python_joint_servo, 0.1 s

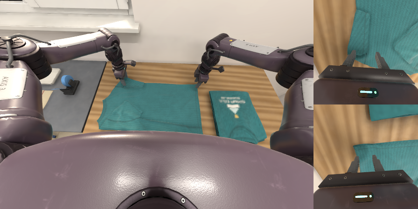R joints 89 35 -111 69 -69 6 37, 574 -256 79, 1 0 -100, -100 2 -1, 40. L joints 89 34 -109 70 -71 5 36, 576 239 89, 1 0 -100, -100 2 -1, 60. Torso joints 755. Base. Camera 119 2 664, 43 2 -90, 4 -100 0
right.servo_j([1.552, 0.602, -1.938, 1.207, -1.203, 0.107, 0.649])
right.gripper.move(0.040)
left.servo_j([1.550, 0.585, -1.897, 1.216, -1.233, 0.090, 0.631])
left.gripper.move(0.060)
torso.move(0.755)
base.move(0.000, 0.000, 0.000)

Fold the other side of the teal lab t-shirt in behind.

right.servo_j([1.536, 0.577, -1.944, 1.155, -1.191, 0.118, 0.629])
left.servo_j([1.534, 0.603, -1.900, 1.217, -1.202, 0.076, 0.616])
left.gripper.move(0.058)
